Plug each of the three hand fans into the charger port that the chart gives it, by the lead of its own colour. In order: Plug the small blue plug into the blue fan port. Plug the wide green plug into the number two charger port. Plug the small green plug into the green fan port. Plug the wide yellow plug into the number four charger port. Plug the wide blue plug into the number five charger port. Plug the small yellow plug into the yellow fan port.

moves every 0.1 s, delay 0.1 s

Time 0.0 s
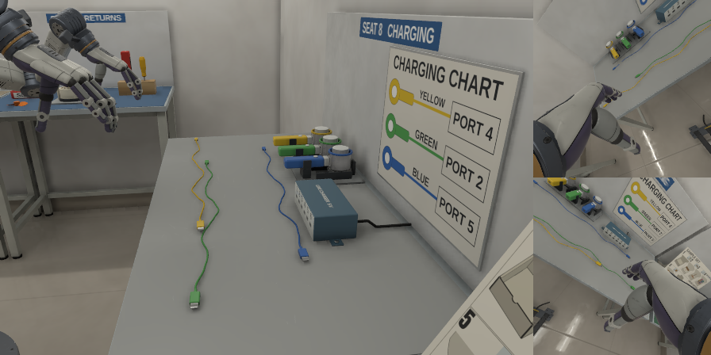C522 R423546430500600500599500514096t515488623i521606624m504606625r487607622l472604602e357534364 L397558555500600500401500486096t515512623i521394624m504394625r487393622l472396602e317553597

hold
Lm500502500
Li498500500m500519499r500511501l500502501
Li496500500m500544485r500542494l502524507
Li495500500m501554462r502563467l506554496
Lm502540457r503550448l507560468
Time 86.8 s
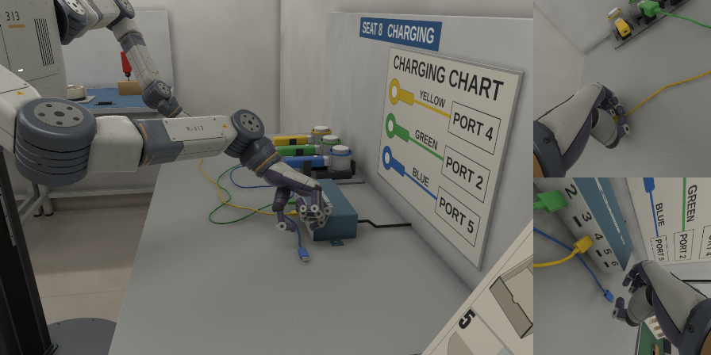C522 R523599426508587452599499515013t517527606i517567607m506543574r490540566l479539560e433543391 L448610582508599490403506477000t518463605i519449608m506457571r490460563l478461557e381502621

R501515496515500502500
R501516497515501502500
R501514498512501501500
R501512499509500501500
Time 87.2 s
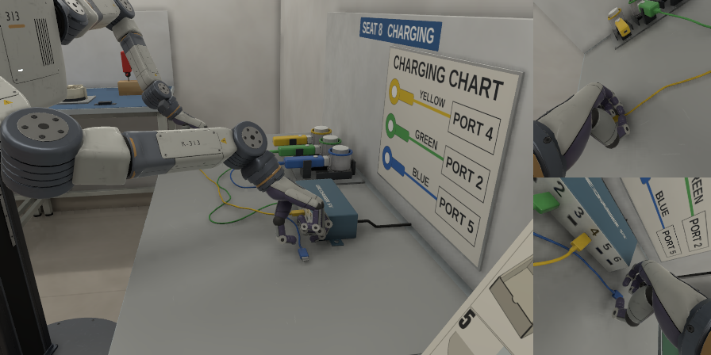C522 R523605425505595471599498513013t517527606i517567607m506543574r490540566l479539560e430545387 L448610582508599490403506477000t518463605i519449608m506457571r490460563l478461557e381502621

R501508499
R500506500
hold
hold
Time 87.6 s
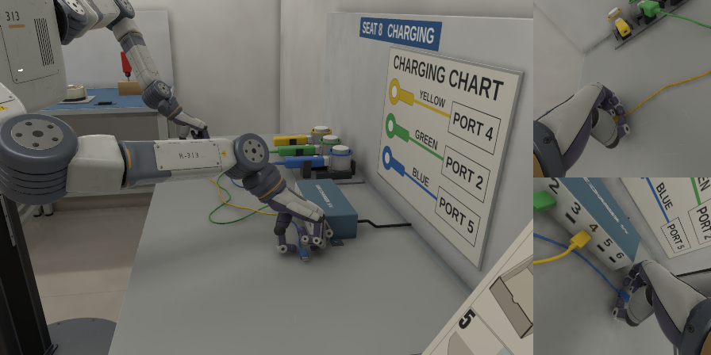C522 R523609424505598478599498513013t517527606i517567607m506543574r490540566l479539560e428547387 L448610582508599490403506477000t518463605i519449608m506457571r490460563l478461557e381502621

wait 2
R500502500
hold
R501503500
Rt500505501i500496501
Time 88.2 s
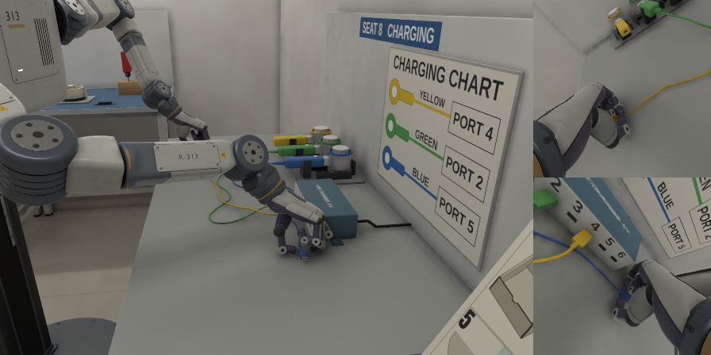C522 R523609425505597478599498513013t517527606i517567607m506543574r490540566l479539560e428547387 L448610582508599490403506477000t518463605i519449608m506457571r490460563l478461557e381502621

R500503500
R500503500t500504500i500496500
Ri501495500
Rt501502500
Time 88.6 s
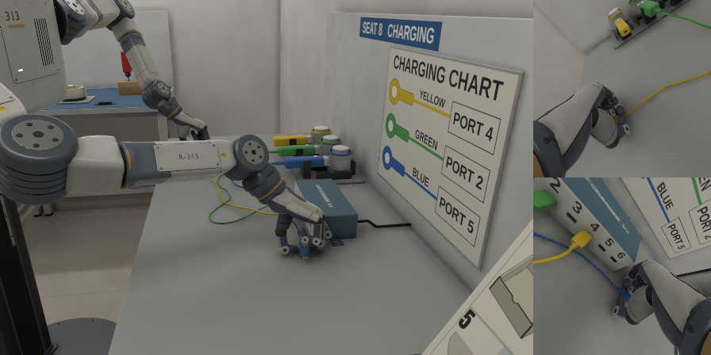C522 R523609425505597478599498513008t517531607i518564608m506543574r490540566l479539560e428547387 L448610582508599490403506477000t518463605i519449608m506457571r490460563l478461557e381502621

Rt500498500i500496500
Rt500497500i500496501
Rt501503499i501497499m500500499r500500499l500500499
Rt501509497i501494497m500500497r500500497l500500498
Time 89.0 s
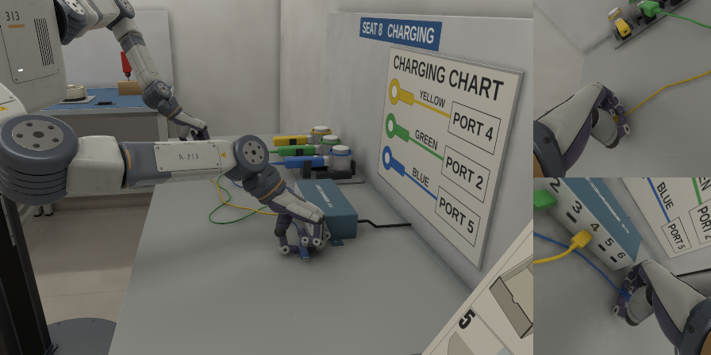C522 R523609425505598478599498513006t517530606i518560607m506543574r490540566l479539560e428547387 L448610582508599490403506477000t518463605i519449608m506457571r490460563l478461557e381502621

R499502500t502513494i502491494l501500497
Rt501511495m500500497r500500497
Rt501512495i502488495m500500497r500500497l501501497
Rt501510495i502489495m500500497
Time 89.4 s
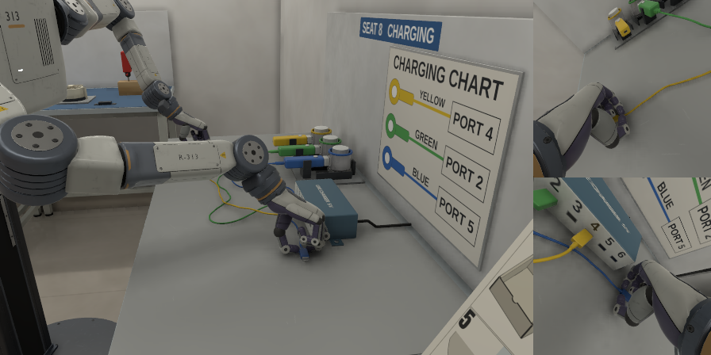C522 R523609424505597478599498513004t518533606i519560607m506543571r491540563l479539557e428547387 L448610582508599490403506477000t518463605i519449608m506457571r490460563l478461557e381502621

Rt501511494i502488494m500500497r500500497l500500498
Rt501511494m500500497r499500497l500500498
Rm500500497l500500498
R496502500i502489494m500500497r500501498l500501498
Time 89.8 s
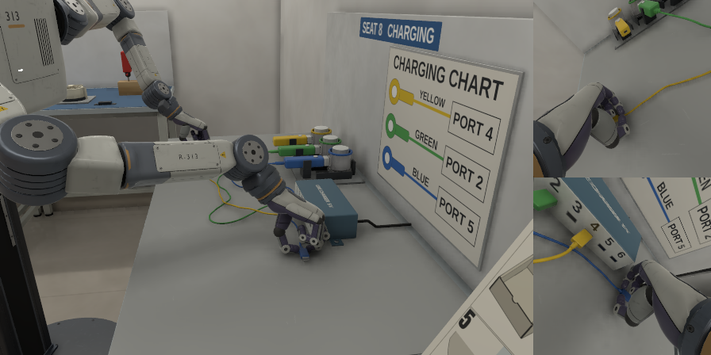C522 R523609424505598478599498513004t518533606i519560607m506544567r490540560l479539554e428547387 L448610582508599490403506477000t518463605i519449608m506457571r490460563l478461557e381502621

R491501499
R483501497m500501498r500501498l500501499
R478501497
R481502497
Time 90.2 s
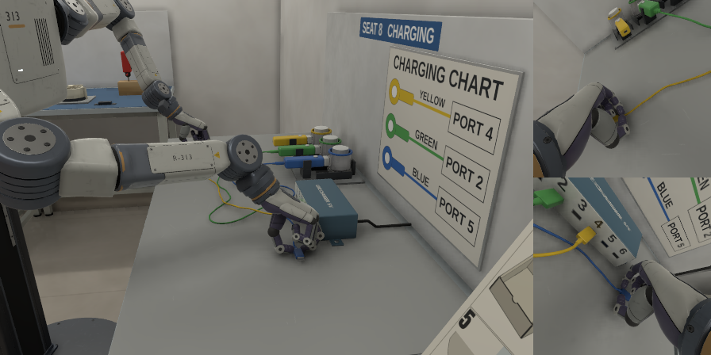C522 R519609424505597478599498513004t518533606i520560607m507544564r490541558l479540552e426548384 L448610582508599490403506477000t518463605i519449608m506457571r490460563l478461557e381502621

R488502498t501509496i500490495r500501499l500501499
R494502500t501503498i500496498r500501500
Rt500499500i500501500r500500501l500500501
Rt500497500i501503500r500499501l500499501
